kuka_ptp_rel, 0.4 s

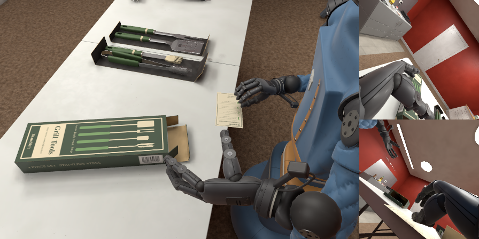R joints -30 10 -18 131 -63 18 59, 353 -49 43, 72 51 -47, 38 27 88, 24, tips 17 27 124, 25 67 124, 6 67 124, -14 67 121. L joints 18 36 55 138 77 -86 94, 438 403 349, 61 -79 -7, -76 -61 24, 96, tips 17 13 122, 29 -106 124, 6 -107 125, -18 -107 121. Torso joints 233. Camera 395 701 800, 16 -62 -77, -97 -25 0

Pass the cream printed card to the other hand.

R: PTP_REL {A1 -1.81, A2 -8.04, A3 6.40, A4 -14.97, A5 21.46, A6 26.64, A7 -23.80}
R: GRIP(24.3)
L: PTP_REL {A1 0.11, A2 0.15, A3 0.00, A4 -0.01, A5 0.05, A6 -0.03, A7 0.13}
